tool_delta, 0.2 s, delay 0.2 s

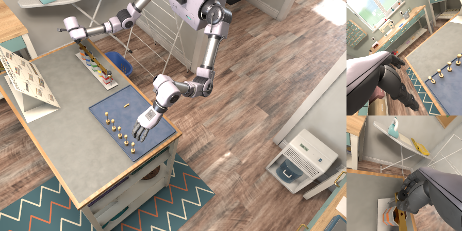R -522 1160 1370, 0 100 -1, -11 1 99, 33, tips 15 23 124, 23 71 125, 5 71 125, -12 42 56, -28 39 51. L -35 1000 618, 0 100 0, 81 0 59, 96, tips 15 12 123, 26 -105 124, 5 -106 125, -16 -106 122, -40 -102 103. Base. Camera 1292, 7 82 57, 100 -9 0

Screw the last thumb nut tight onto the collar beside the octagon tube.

R498500500499500405501t500499500i500500500m500500500r500499509l500499507 L500500500 B500500500
